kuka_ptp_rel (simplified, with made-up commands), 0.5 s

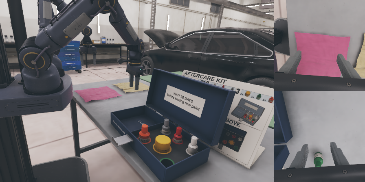R joints 4 46 20 93 -42 56 30, 503 -136 135, 0 0 -100, -15 99 0, 49. L joints -20 3 -28 131 -26 46 -67, 303 274 201, 0 0 -100, 97 23 0, 80. Torso joints 570. Base. Camera 180 -953 403, 37 87 -32, 93 -37 4

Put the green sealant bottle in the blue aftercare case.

R: PTP_REL {A1 -1.99, A2 12.34, A3 -0.40, A4 -26.32, A5 2.23, A6 10.85, A7 -10.38}
L: PTP_REL {A1 -0.02, A2 -0.15, A3 0.00, A4 0.11, A5 -0.09, A6 0.01, A7 0.07}
